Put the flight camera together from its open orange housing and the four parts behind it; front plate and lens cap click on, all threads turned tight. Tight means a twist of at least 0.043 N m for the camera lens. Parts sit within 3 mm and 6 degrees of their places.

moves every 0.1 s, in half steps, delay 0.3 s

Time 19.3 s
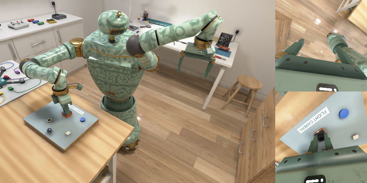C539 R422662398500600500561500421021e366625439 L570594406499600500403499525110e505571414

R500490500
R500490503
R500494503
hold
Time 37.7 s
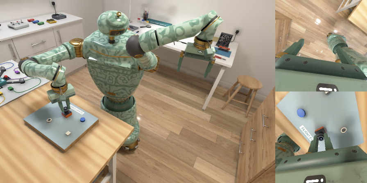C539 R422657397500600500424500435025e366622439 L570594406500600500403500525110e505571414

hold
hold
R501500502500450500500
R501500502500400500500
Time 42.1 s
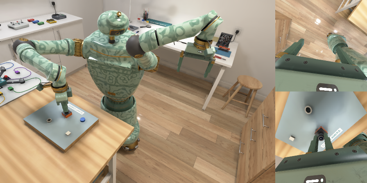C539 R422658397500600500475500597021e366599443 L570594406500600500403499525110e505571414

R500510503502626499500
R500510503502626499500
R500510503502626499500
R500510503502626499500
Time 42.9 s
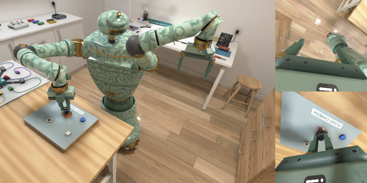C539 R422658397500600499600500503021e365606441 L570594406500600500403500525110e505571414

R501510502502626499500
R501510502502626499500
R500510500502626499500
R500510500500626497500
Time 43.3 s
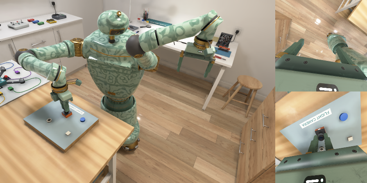C539 R422658398500600500564500424021e365611440 L570594406500600500403500525110e505571414

R500510500500626497500
R500510500502626499500
R500510500502618499500
R498504501500576500500
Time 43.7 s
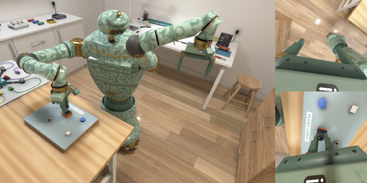C539 R422658398500600500480500402021e365617440 L570594406500600500403500525110e505571414

R498500501500532500510
R500498500500506500509
R501496502500500500500
hold
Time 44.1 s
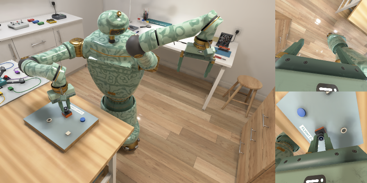C539 R422658398500600500424500435026e366622439 L570594406500600500403500525110e505571414

hold
hold
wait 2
R500500500500450500500
R500500500500400500500e494484502
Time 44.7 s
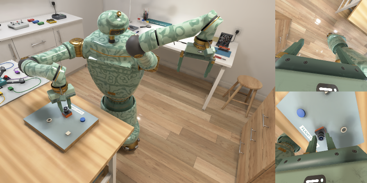C539 R422657397500600500423500436030e366622439 L570594406500600500403500525110e505571414

R498498501500378500500
R500500503498376501500
R501498502498376501500
R501498502498376501500
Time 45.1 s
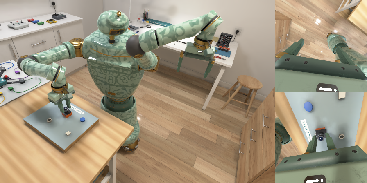C539 R422658397500600500459500409030e366620439 L570594406500600500403500525110e505571414

R500498500498376501500
R500500500498374501500
R501498502500374500500
R500498503500376500500
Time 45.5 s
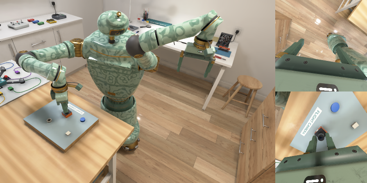C539 R422658397500600500545500411030e365614440 L570594406500600500403500525110e505571414

R498498501498376501500
R500500500498376501500
R501500502498376501500
R501498502498374501500
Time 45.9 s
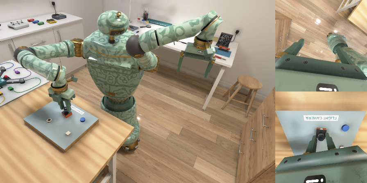C539 R422658398500600500598500480030e365608441 L570594406500600500403500525110e505571414

R498498501498374501500
R500498500500376500500
R500498500500376500500
R501500502498376501500
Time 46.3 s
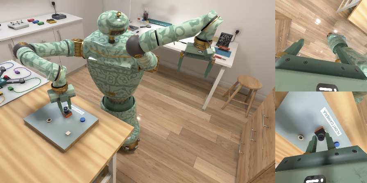C539 R422658398500600500577500564030e365604442 L570594406500600500403500525110e505571414

R501500502498374501500
R501498502498374501500
R500498500500376500500
R498498501500376503500
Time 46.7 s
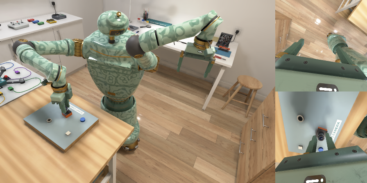C539 R422658397500600500509500600030e365600443 L570594406500600500403500525110e505571414

R498498501500376503500
R501498502498382501500
R501500502500424500500
hold
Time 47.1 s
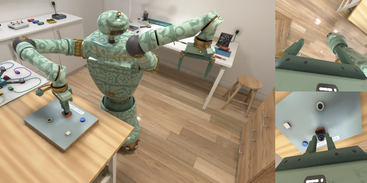C539 R422658397500600500421500561030e366597443 L570594406500600500403500525110e505571414

R501498502500496500500
R501498502
R500498500500500500485
R498500501
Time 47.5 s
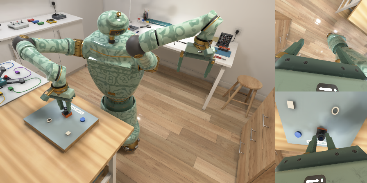C539 R422658397500600500402500520030e366595443 L570594406500600500403500525110e505571414

hold
hold
R501500502500508500500
R501506502500550500493
R501510502502596499504
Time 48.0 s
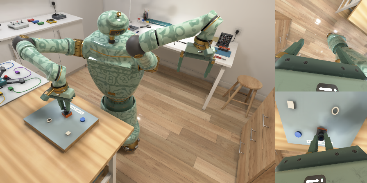C539 R422658397500600500402500520021e366595443 L570594406500600500403500525110e505571414

R500512500502620499500
R500512500502624499500
R500512500502626499500
R500512500500626497500e492530496
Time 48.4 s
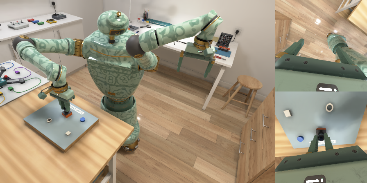C539 R422658398500600500414500552021e366596443 L570594406500600500403500525110e505571414

R500512500500626497500e492532496
R500512500502626499500e495526497
R500512500502626499500e496526495
R500512500500626500500
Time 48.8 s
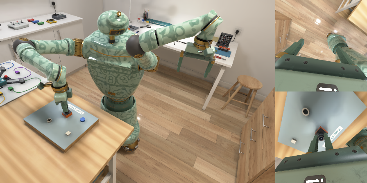C539 R422658398500600500486500599021e366599443 L570594406500600500403500525110e505571414

R500510500500626500500
R500510500502626499500
R500512500502626499500
R500512500502626499500
